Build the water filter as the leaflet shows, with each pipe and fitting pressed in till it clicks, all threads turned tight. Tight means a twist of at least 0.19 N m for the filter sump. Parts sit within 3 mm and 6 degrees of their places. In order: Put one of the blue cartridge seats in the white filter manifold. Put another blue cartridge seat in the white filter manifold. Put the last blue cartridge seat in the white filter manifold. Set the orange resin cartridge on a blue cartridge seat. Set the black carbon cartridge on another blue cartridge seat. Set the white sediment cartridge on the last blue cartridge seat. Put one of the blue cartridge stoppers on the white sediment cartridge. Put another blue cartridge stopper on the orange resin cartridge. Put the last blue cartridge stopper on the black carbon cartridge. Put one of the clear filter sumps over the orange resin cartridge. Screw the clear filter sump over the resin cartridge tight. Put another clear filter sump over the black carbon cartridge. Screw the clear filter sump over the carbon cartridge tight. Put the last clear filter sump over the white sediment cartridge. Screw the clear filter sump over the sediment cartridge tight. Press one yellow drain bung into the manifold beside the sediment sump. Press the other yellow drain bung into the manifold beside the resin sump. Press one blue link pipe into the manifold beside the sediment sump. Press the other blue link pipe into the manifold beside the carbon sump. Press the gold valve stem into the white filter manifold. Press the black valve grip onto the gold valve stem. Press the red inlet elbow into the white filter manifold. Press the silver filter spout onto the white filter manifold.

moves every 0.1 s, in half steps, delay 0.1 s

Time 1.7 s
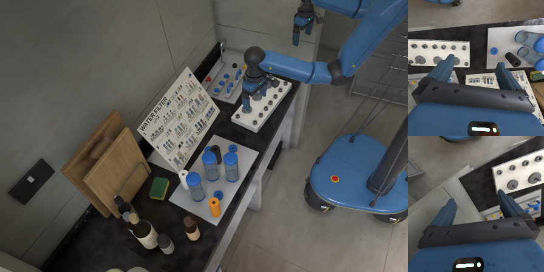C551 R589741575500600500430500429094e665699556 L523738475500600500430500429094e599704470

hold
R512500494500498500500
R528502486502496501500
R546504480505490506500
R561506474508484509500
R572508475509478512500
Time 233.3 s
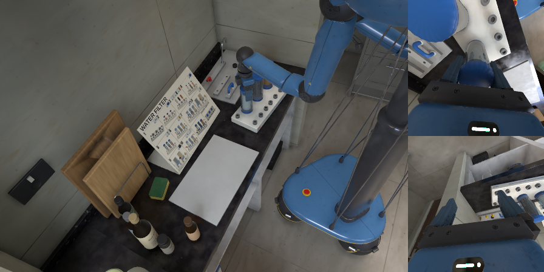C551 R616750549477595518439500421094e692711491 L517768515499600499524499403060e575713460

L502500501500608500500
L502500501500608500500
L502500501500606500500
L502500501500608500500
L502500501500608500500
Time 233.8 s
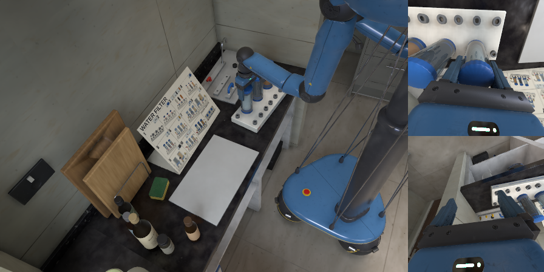C551 R616750549477595518439500421094e692711491 L517768515499600500422499437060e575713460

L502500501500608500500
L502500501500608500500
L502500501500608500500
L502500501500608500500
L502500501500608500500
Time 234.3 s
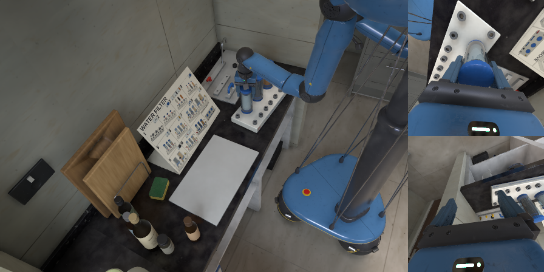C551 R616750549476595518439500421094e692711491 L517768515500600501403499525060e575713460

L500500500500608500500
L500500500500608500500
L500500500500608500500
L500500500500608500500
L500500500500606500500
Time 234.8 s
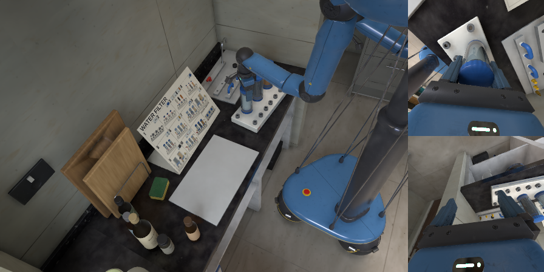C551 R616750550476595518439500421094e692711491 L517768515500600500481500598060e575713460

L500500500500608500500
L500500500500584500500
L500500500500540500500
hold
hold
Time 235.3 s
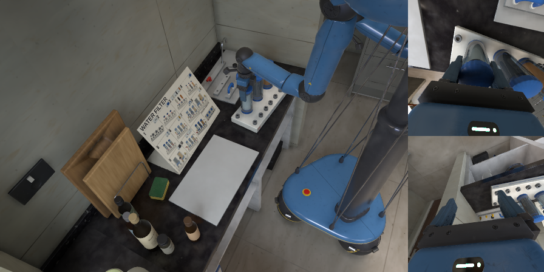C551 R616750550476595518439500421094e692711491 L517768515501600500548500588060e575713460

L500500500500500500511
hold
hold
hold
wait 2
L500500500500492500500
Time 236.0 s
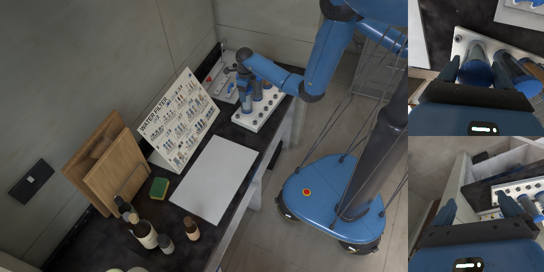C551 R616750550476595518439500421094e692711491 L517768515501600500548500588071e575713460

L500500500500454500500
L500498500500414500500
L500498500500396500500
L500500500500392500500
L500500500500392500500
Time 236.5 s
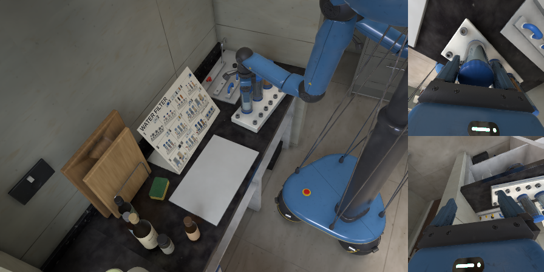C551 R616750550476595518439500421094e692711491 L517768515501600500506500600071e575713460

L500500500500392500500
L500500500500392500500
L500500500500392500500
L500498500500394500500
L500498500500392500500
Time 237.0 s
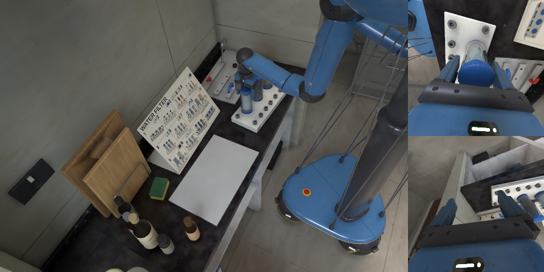C551 R616750550476595518439500421094e692711491 L517768515500600501417499556071e575713460

L500500500500392500500
L500500500500392500500
L501500498501392498500
L501500498501392498500
L500500500500392500500
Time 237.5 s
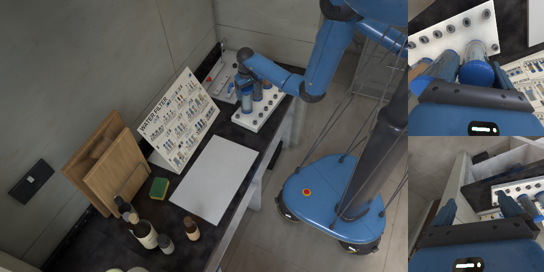C551 R616750550476595518439500421094e692711491 L517768515499600500414500449071e575713460

L500500500498392499500
L500498500500394500500
L500498500500392500500
L500500500500392500500
L500500500500392500500
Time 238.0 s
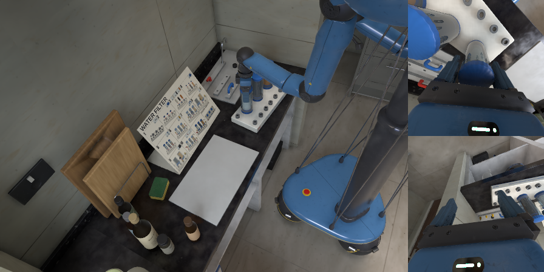C551 R616750550476595518439500421094e692711491 L517768515499600500489499401071e575713460

L500500500500392500500
L500500500500392500500
L500500500500392500500
L500498500500392500500
L501498498500394500500
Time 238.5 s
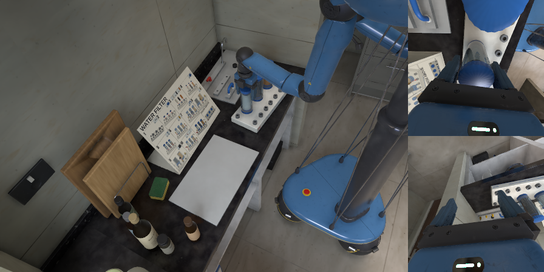C551 R616750550476595518439500421094e692711491 L517768515500600499585499448071e574713460

L501500498500394500500
L502500501500392500500
L502500501500400500500
L500500500500438500500
L500500500500478500500
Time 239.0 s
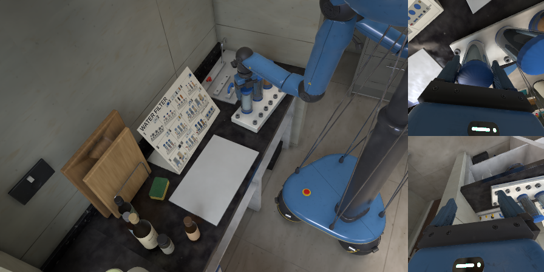C551 R616750550476595518439500421094e692711491 L517768515501600500590499544071e574713460

hold
hold
L500498500500502500481
hold
hold
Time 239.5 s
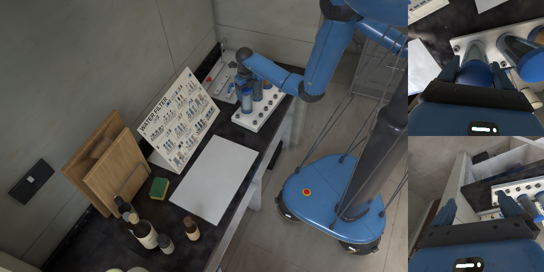C551 R616750550476595518439500421094e692711491 L517768515501600500585499552071e574713460

hold
hold
hold
L500500500500506500500
L500500500502542501490
L500500500502582501500
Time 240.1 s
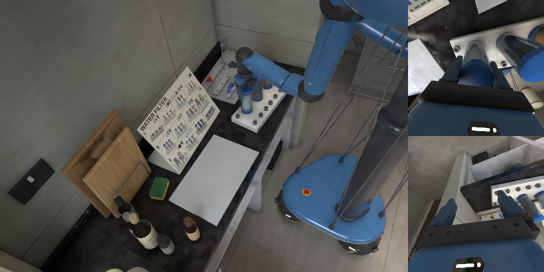C551 R616750549476595518439500421094e692711491 L517768515501600500586499550060e574713460

L500500500502600501500
L500500500502602501500
L500500500502602501500
L500500500502602501500
L500500500502602501500
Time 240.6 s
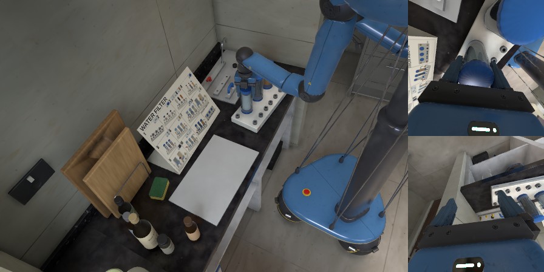C551 R616750550476595518439500421094e692711491 L517768515500600499594499465060e574713460

L500500500502602501500
L500500500500602500500
L500500500500602500500
L500500500501602498500
L500500500501602498500
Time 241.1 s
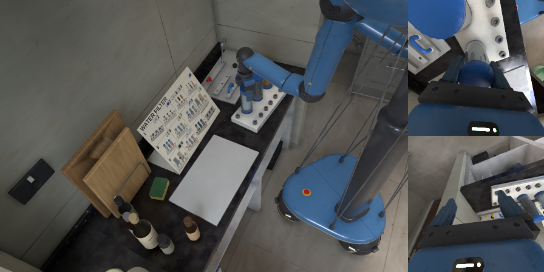C551 R616750550476595518439500421094e692711491 L517768515499600499524499403060e575713460

L500500500501602498500
L502500501501602498500
L502500501501602498500
L502500501501602498500
L502500501500602500500
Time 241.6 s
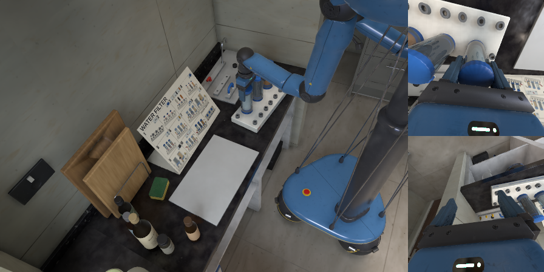C551 R616750549476595518439500421094e692711491 L517768515499600500433499426060e575713460

L502500501500602500500
L502500501500602500500
L502500501500602500500
L502500501500602500500
L502500501500598500500
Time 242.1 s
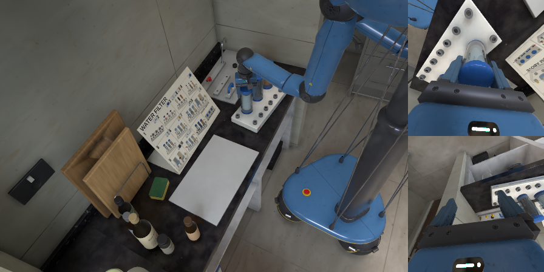C551 R616750549476595518439500421094e692711491 L517769515499600501401499513060e575713460

L502500501500576500500
L502500501500550500500
L502500501500526500500
L502500501500510500500
hold
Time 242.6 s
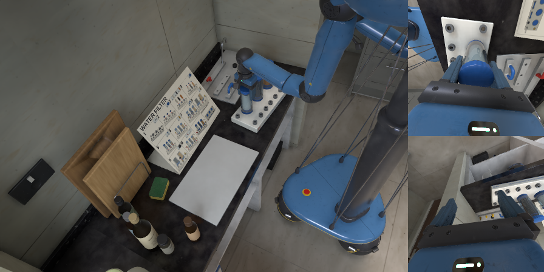C551 R616750549476595518439500421094e692711491 L517769515500600501425499567060e575713460

hold
L502500501500502500512
hold
hold
hold
hold
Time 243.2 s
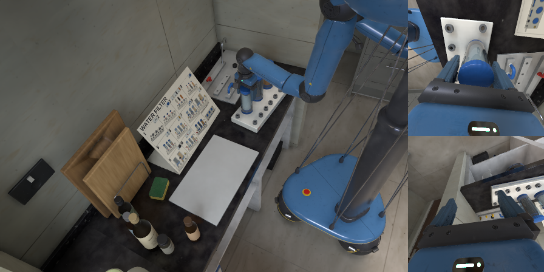C551 R616750550476595518439500421094e692711491 L517769515500600501426499568072e575713460

hold
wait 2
L500488500
L500476500
L500464500
L501456498
